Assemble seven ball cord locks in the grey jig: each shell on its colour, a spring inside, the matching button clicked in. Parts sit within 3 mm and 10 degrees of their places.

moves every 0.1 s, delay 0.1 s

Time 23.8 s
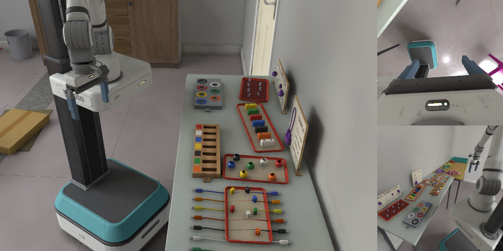C534 R425648494500600500443500418110e414539571

hold
B503500496
B510500486
B519499470
B529499452
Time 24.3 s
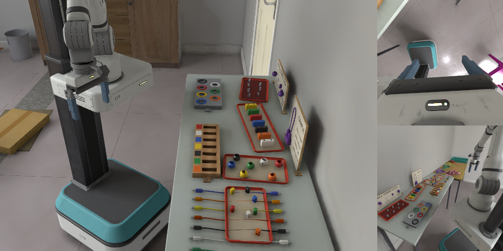C534 R426648492501600499442500419110e416539568

R499500499 B537498436
B544497422
B548496411
B550495404
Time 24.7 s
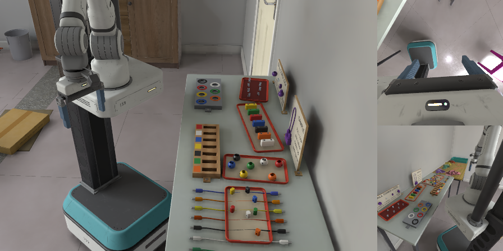C534 R422648478500600499431500428110e423539555

R499501499 B549494402
B546493408
B541491420
R500500500 B534489436
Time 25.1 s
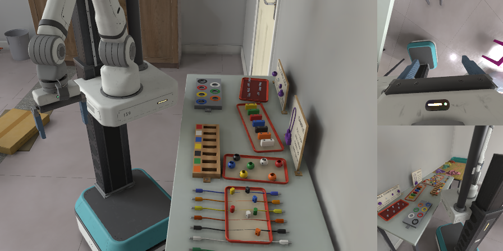C534 R409648465500600499417500445110e427539540

B525488457
R501499501 B514486480
hold
R501500501
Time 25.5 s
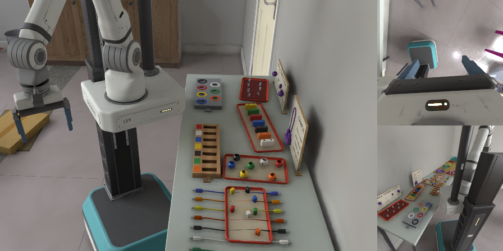C534 R404648461500600499412500453110e428539535

hold
hold
hold
hold
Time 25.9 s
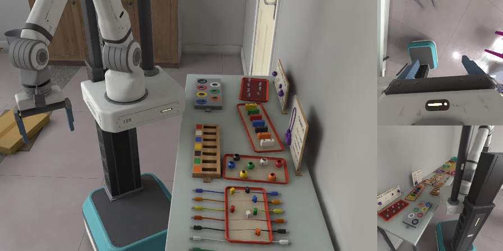C534 R405648461500600499412500452110e429539534

hold
hold
R509502498500499500460 B500500500
R521504497500498500460
